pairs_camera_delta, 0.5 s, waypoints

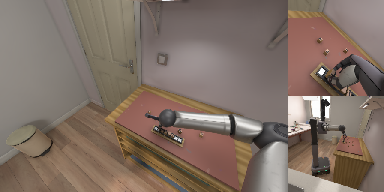R 96 177 592, -22 77 59, 51 -43 75, 8, tips 13 24 104, 13 53 105, 6 36 58, -9 34 51. Base. Head 0 40. Camera 1443, 0 -76 -64

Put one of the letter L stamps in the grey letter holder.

position x=+1 y=+8 z=+9 rotation rx=-1.0 ry=+0.7 rz=-1.4 grip=-8 thumb thumb_x=+0 thumb_y=+2 thumb_z=+0 index index_x=+0 index_y=-3 index_z=-1 middle middle_x=+0 middle_y=+0 middle_z=-1 ring ring_x=+0 ring_y=+0 ring_z=+0 | head pan=+0.1 tilt=+0.0
